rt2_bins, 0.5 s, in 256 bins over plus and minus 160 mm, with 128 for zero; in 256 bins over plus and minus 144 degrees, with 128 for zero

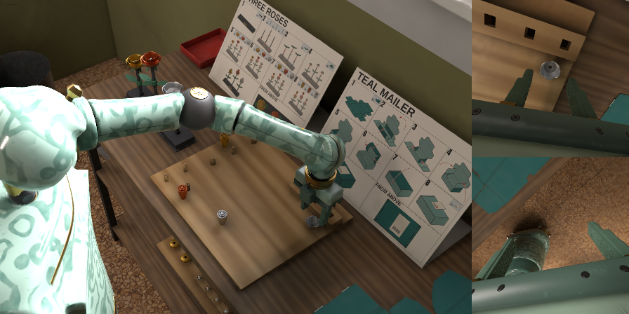R 521 -355 226, 0 0 -100, 0 -100 0, 110. L 627 199 70, 0 0 -100, 50 -87 0, 52. Base. Camera 312 -566 1127, 11 67 -73, 99 -17 -1

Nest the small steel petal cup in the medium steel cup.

0 128 128 128 128 128 128 0 129 129 106 128 128 128 134 128 128 128
